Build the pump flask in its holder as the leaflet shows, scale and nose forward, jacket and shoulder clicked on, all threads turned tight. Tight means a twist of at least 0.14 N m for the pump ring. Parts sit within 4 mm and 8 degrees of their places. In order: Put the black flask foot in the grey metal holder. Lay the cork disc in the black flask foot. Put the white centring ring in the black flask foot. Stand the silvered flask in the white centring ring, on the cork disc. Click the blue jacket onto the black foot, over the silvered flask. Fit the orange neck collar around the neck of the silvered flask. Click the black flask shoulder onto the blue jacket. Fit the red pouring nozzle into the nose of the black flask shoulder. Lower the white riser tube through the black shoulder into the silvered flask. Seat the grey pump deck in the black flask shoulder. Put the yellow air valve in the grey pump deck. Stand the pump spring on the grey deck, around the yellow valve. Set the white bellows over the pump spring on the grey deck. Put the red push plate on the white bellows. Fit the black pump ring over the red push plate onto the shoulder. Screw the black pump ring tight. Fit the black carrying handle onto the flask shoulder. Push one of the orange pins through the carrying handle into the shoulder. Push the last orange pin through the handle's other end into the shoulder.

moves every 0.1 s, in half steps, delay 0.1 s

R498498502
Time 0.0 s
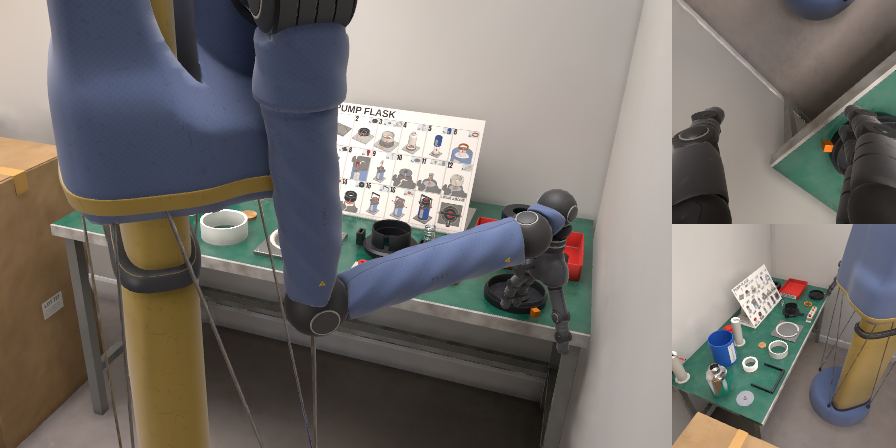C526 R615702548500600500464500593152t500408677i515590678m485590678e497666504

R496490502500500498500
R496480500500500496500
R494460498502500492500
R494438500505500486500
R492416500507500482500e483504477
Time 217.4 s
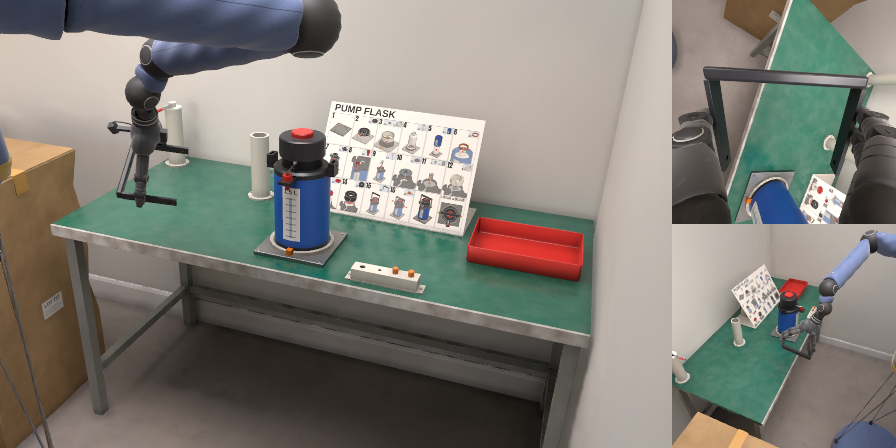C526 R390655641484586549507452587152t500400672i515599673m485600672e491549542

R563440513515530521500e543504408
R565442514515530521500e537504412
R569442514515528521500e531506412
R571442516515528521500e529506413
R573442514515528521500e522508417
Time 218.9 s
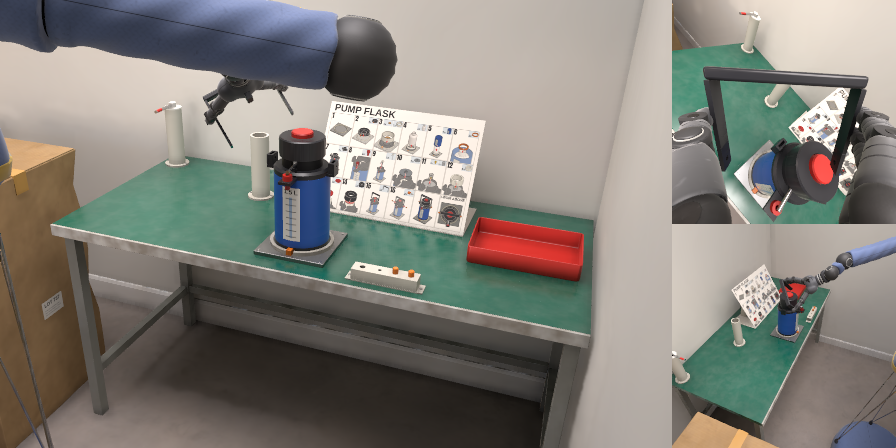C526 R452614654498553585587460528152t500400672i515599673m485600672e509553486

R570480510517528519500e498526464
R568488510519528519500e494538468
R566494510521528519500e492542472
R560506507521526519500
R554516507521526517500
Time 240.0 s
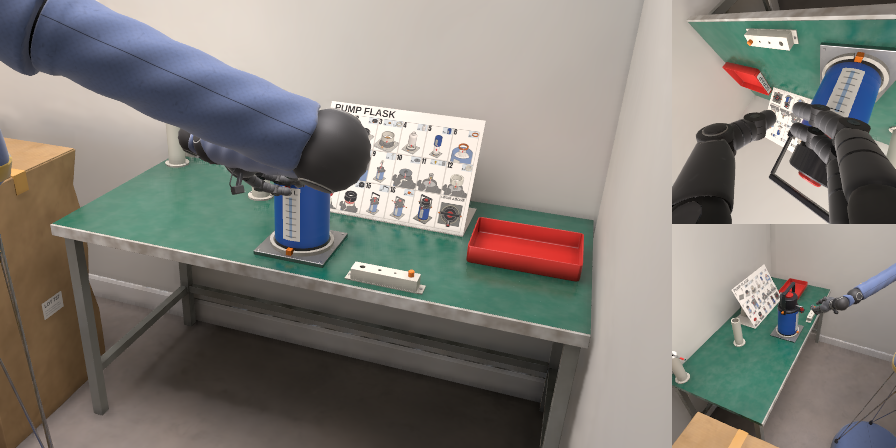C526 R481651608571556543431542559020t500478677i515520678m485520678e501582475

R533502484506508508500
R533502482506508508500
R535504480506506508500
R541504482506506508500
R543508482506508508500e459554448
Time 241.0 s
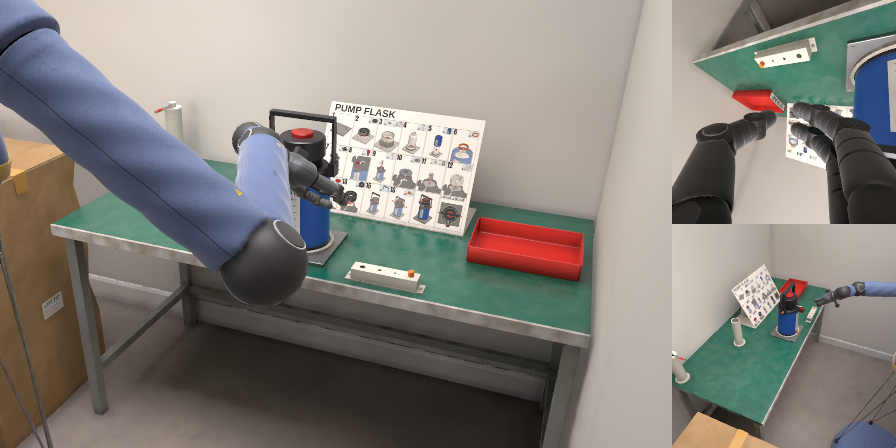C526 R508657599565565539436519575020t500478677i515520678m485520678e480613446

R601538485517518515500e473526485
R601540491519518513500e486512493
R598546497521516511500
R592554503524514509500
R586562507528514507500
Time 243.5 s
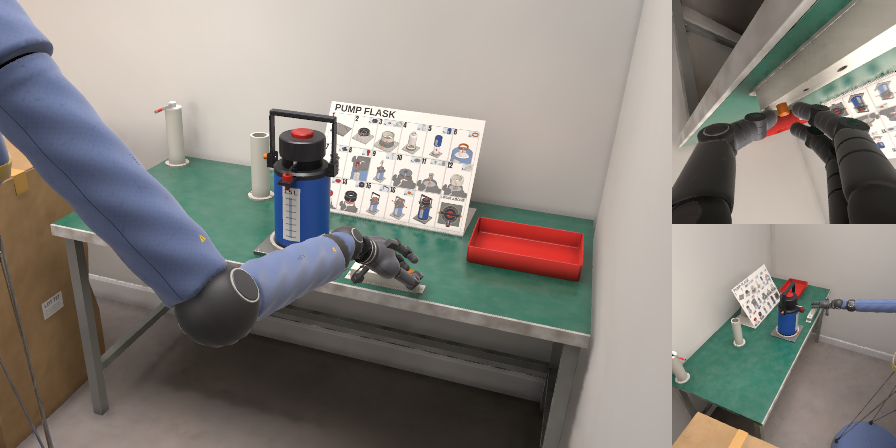C526 R554702601564553556458463583015t500481677i515519678m485519678e462631448

Rt500501500i500496500m500496500
Ri500496500m500496500
Ri500495500m500496500
Ri500495500m500496500
Ri500494500m500496501
Rt500500499m500495500
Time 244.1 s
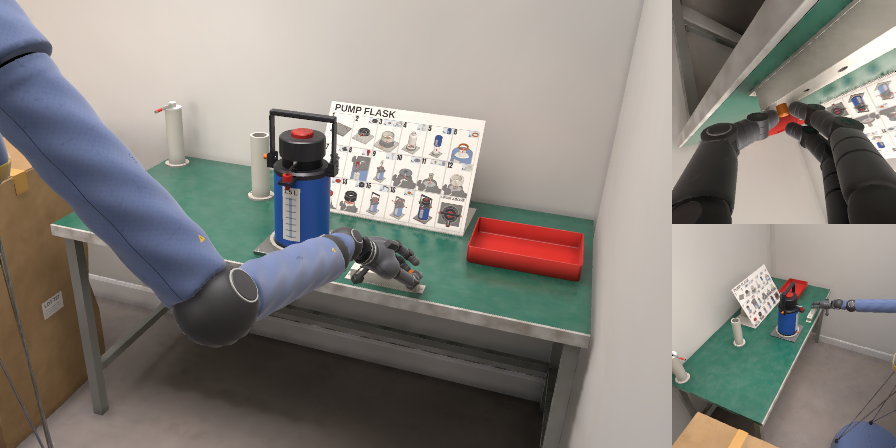C526 R553702601564553556458463583010t500482677i515515679m485512678e462632449

R498502500500500500500t500502499i500498499m500499500
Rt500506498i500496498m500499499
Rt500508497i500494497m500498498
hold
R496496500
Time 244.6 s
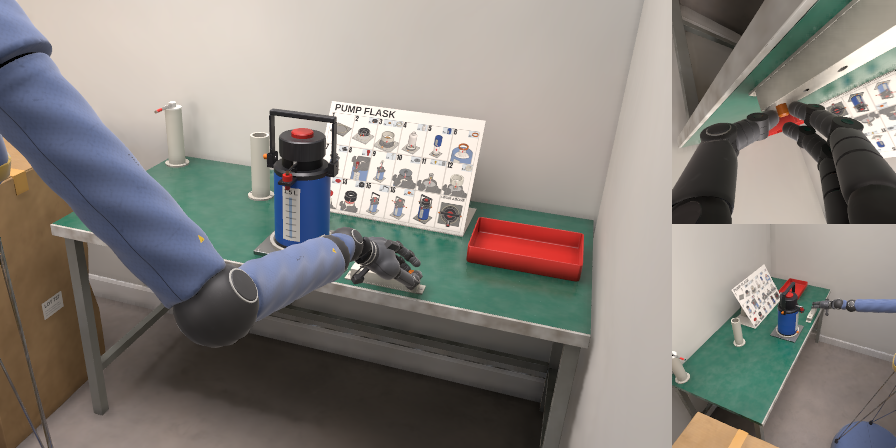C526 R554702601564553556458463583007t500482677i515515679m485508677e462632449

R496484502
R496468502500500502500
R496452502504498504500t500505498
R498448502508496508500t500502500i500496499m500502501
R498446508513492517500
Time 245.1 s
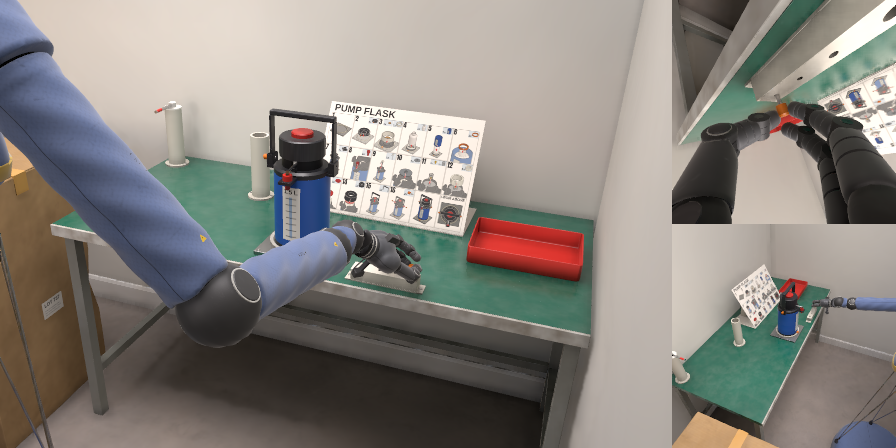C526 R553697601563553557458461582004t500484676i515514678m485507676e463630447

R495446512517490525500
R491446518520490529500t500503499
R489448521520490531500t500504498i500495498m500499499
R487448527520490533500e521484511
R484448531518490533500t500505499i500494498
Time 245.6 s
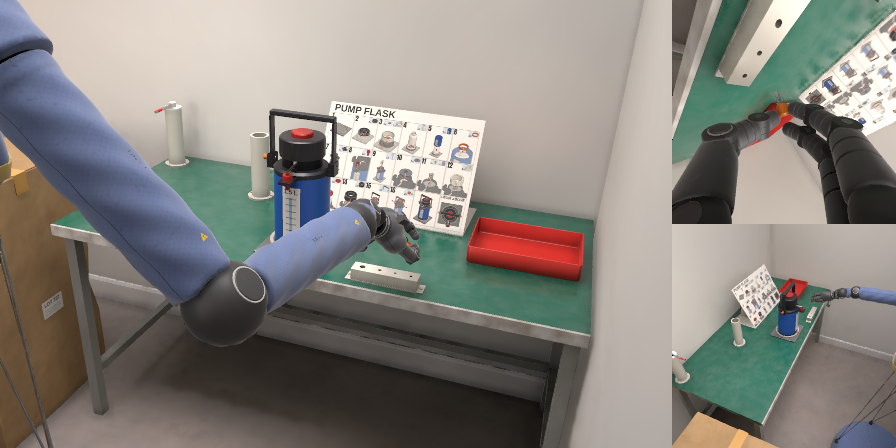C526 R551684605546555569463441572005t500484676i515514678m485509677e466627444

R482452535518492533500t500505499m500499500
R478454539518492535500
R476454543518492535500t500504498
R474456543516492535500
R472460545516492535500
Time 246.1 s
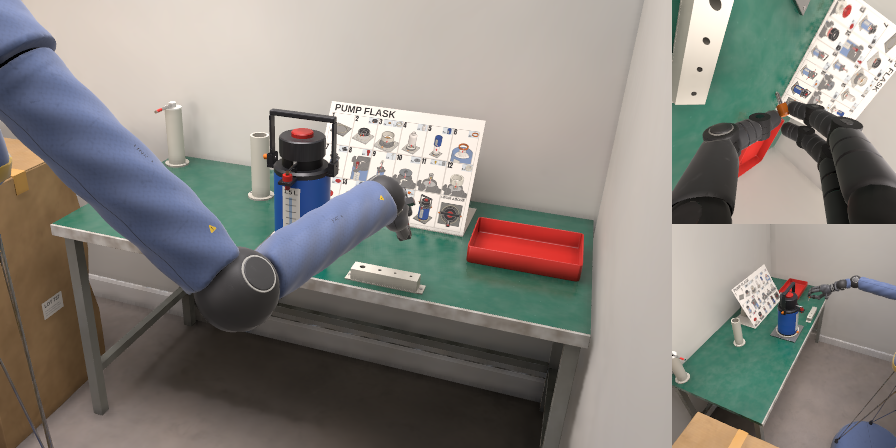C526 R546672615525554581481421558004t500485676i515514679m485507676e470625450

R469462546516494535500
R467466546516494535500
R465466546516494535500t500502500i500494498m500501501
R466470544516494535500t500503499m500501500
R464472544516494533500t500501499i500495498m500502500
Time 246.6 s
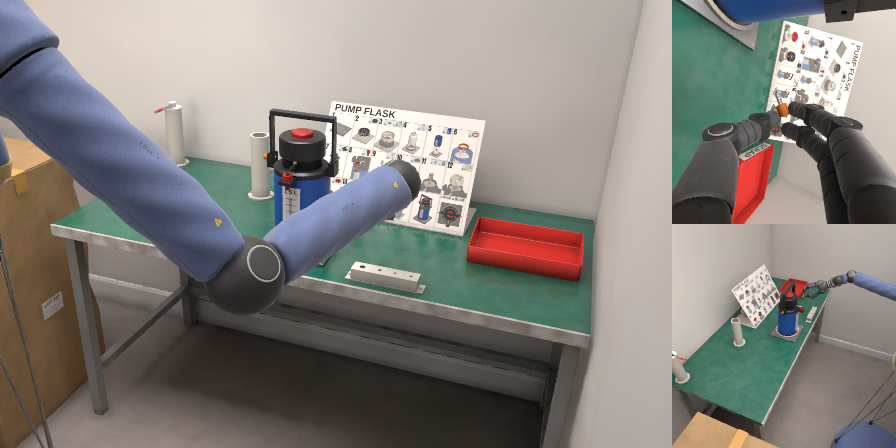C526 R538663627504546589506411546004t500484676i515514679m485507677e470626462

R462476540516494533500m500501500
R460480538518492533500
R460482534518492533500i500496499
R460488530518494531500
R463492524518494529500
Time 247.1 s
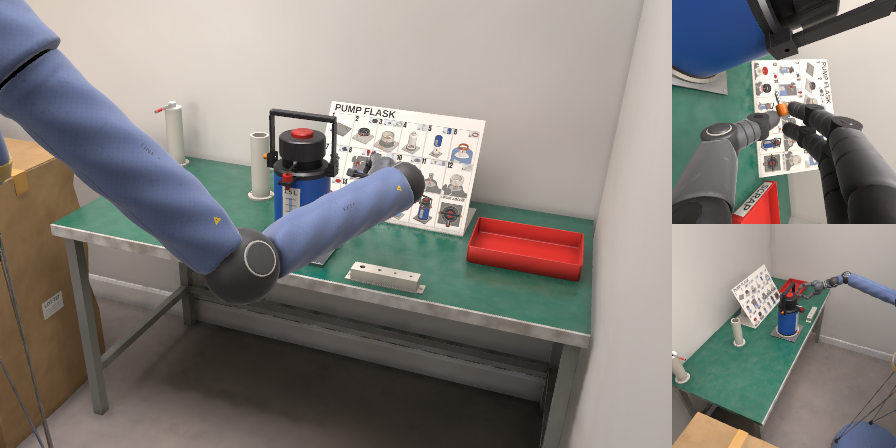C526 R528657638487530594532411533006t500483676i515513678m485509677e467630474

R467496516517494523500
R477496511511496517500
R486496505505498510500
R492494502504498504500
hold
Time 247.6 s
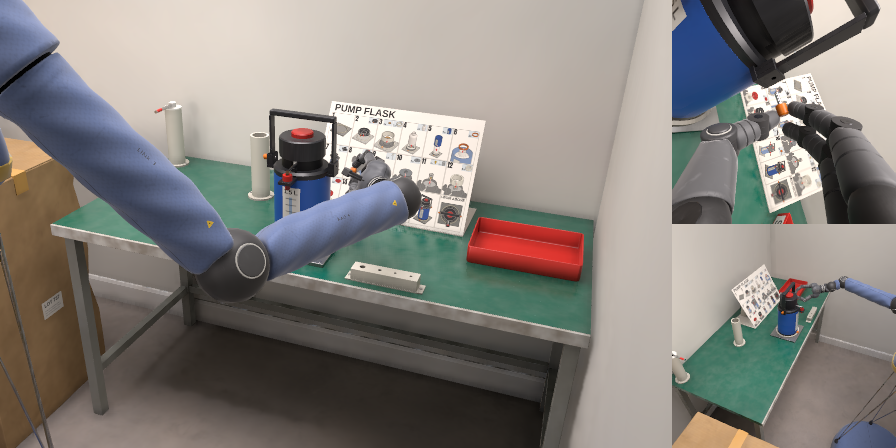C526 R521656642479515596548416524006t500483676i515513679m485509677e463633480

hold
hold
R492496504
R486496507
R481496509
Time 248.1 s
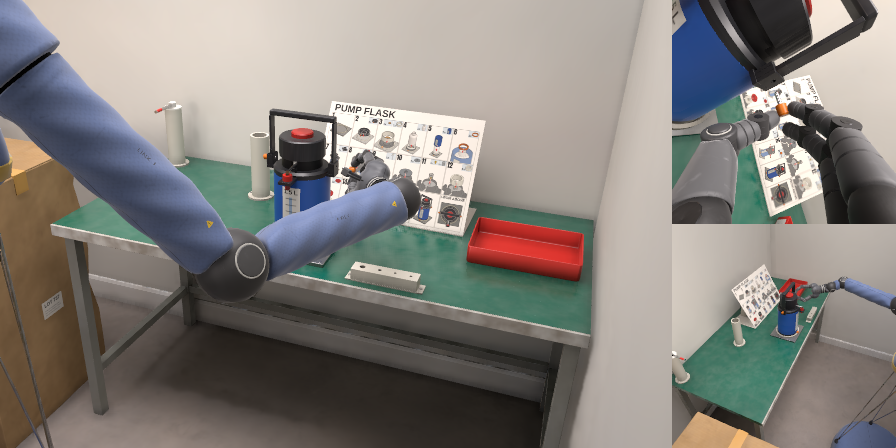C526 R520656643478515596548416524006t500483676i515514679m485509677e463633480

R482496507500500502500
R482496505
R480496505
R478496507
R478498507
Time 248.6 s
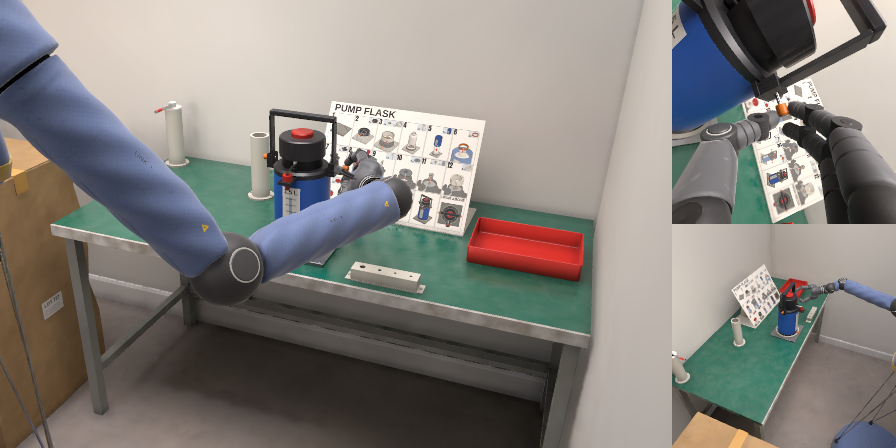C526 R516656645478514596549416524006t500483676i515514679m485509677e460635480

R478498507
R480498507
hold
R494496502
hold
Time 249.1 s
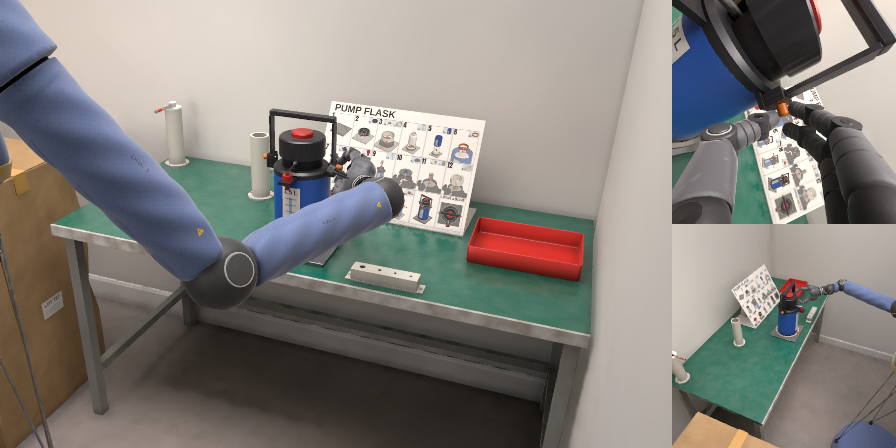C526 R512656646478514596549416524005t500484676i515514679m485509677e458637480

hold
Rt500502500i500495498
Rt500503500i500494497m500499500
Rt500502500i500495498
Rt500501500i500498500m500499500
Rt500499499i500501500m500501500
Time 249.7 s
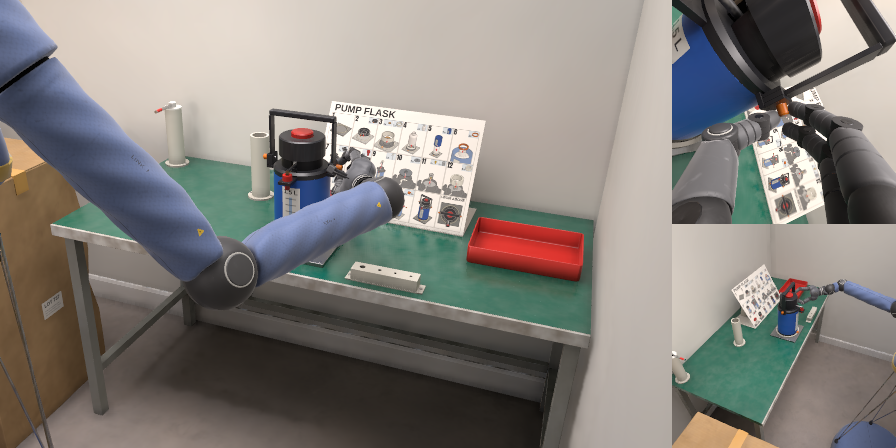C526 R512656646478515596549416524005t500484676i515514678m485508677e458637480

Rt500497500i500502500m500503500
Rt500495500i500503500m500505500
Rt500494500i500504500m500506500
Rt500491501i500506500m500510501
Rt500490502i500504499
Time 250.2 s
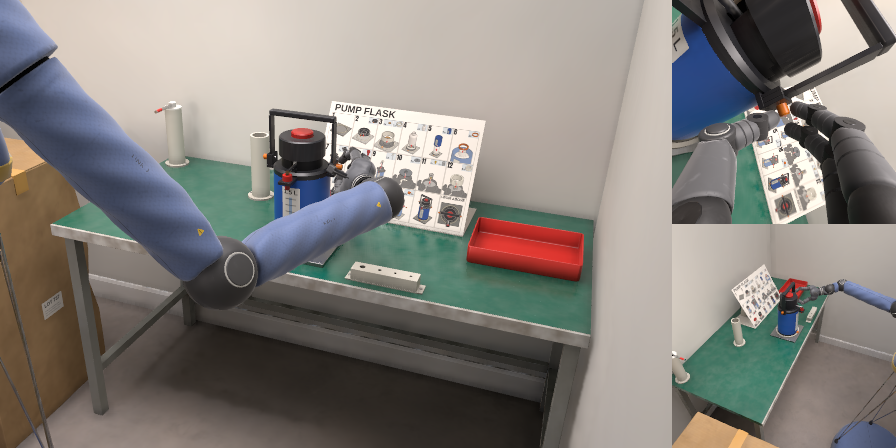C526 R512656646478514596549416524010t500482675i515518679m485512677e458637480

Rt500489502m500506501
Rt500489502
R496498500t500489503
R504500498t500490503m500501500
R515498491t500484502i500506500m500507500
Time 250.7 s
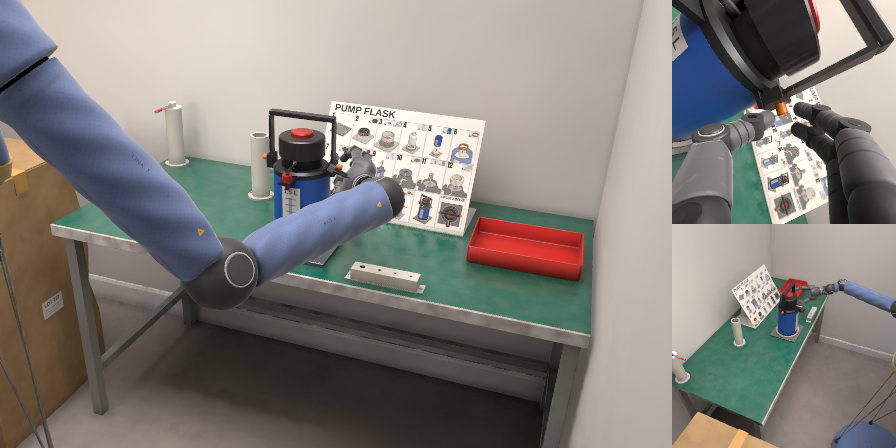C526 R512655646478514597549416524022t500476675i515521678m485520678e458637480

R531488478t500487500i500514500m500515500
R542478460t500495499
R539462440t500501499
R532448426
R524444423
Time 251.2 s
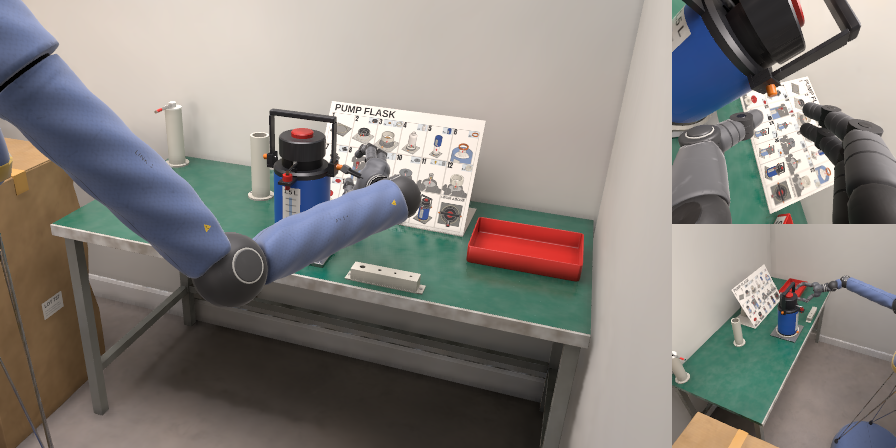C526 R521652638478514596549416524051t500461677i515534678m485535678e463633476

R520448433
R515462453
R508478470502498500500
R503488488
hold
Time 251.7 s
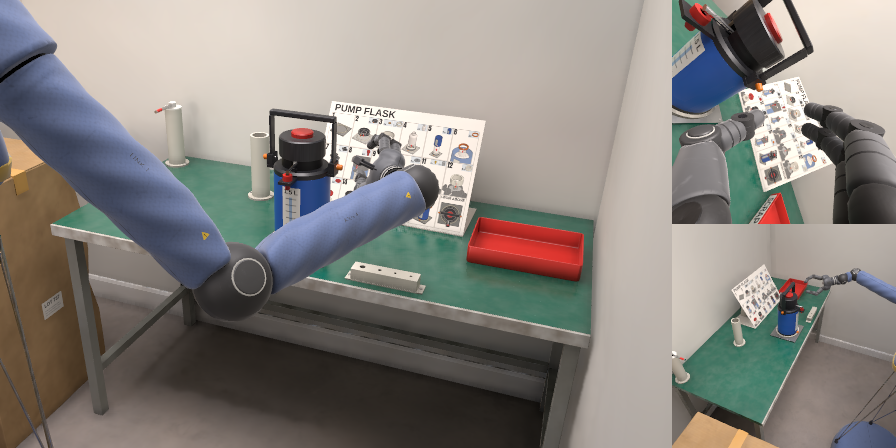C526 R526641622478514596549416524050t500463676i515535678m485536678e466631464

hold
hold
hold
hold
R496496500
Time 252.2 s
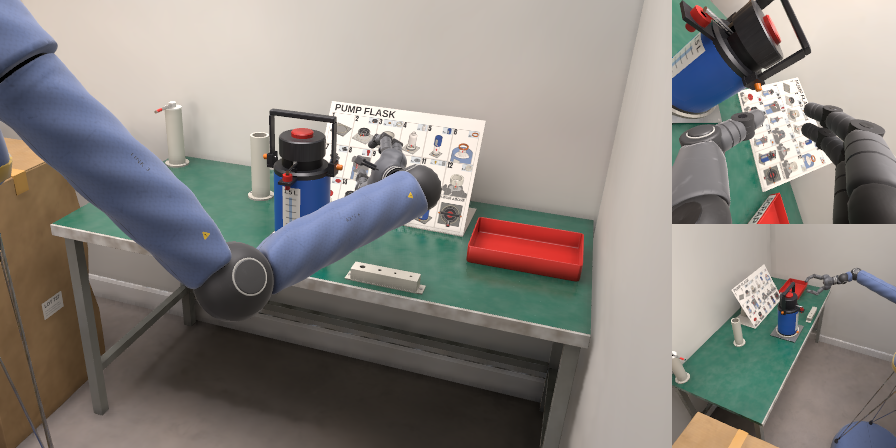C526 R527641622478514596549416523050t500463676i515535678m485536678e466631463

hold
hold
R496496500
hold
hold
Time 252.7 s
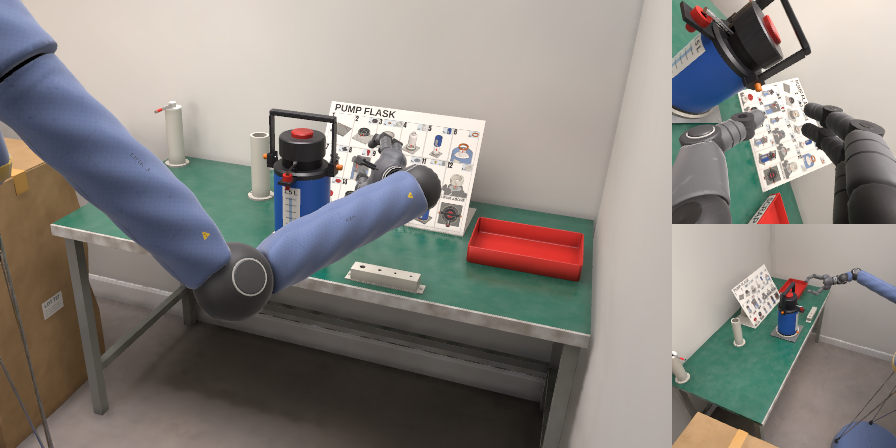C526 R527641622478514596549416523050t500463676i515535678m485536678e466631463

done
